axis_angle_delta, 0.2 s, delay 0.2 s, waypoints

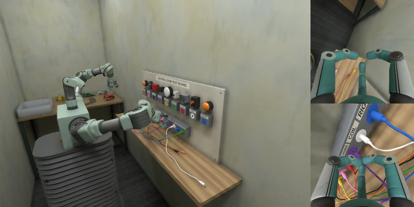R 594 -210 104, 70 0 -71, -71 1 -70, 1, tips 0 -7 129, 9 3 133, -9 4 132. L 435 484 283, 29 51 -81, 40 71 58, 22, tips 0 19 133, 16 -10 133, -17 -9 133. Base. Camera 4 -1182 640, 44 84 -31, 88 -48 -4

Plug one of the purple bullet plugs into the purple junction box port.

right position: 1.0 0.6 -0.8; rotation: 0.00 0.97 0.26 0.3; gripper: 0.0; thumb: 0.0 0.3 -0.2; index: -1.2 -0.5 -0.8; middle: 1.1 -0.5 -0.8
left position: 0.0 0.1 0.0; rotation: 0.09 0.04 -1.00 0.7; gripper: 2.2; thumb: 0.0 0.0 0.0; index: 0.0 0.0 0.0; middle: 0.0 -0.1 0.0
base: 0.0 0.0 0.0
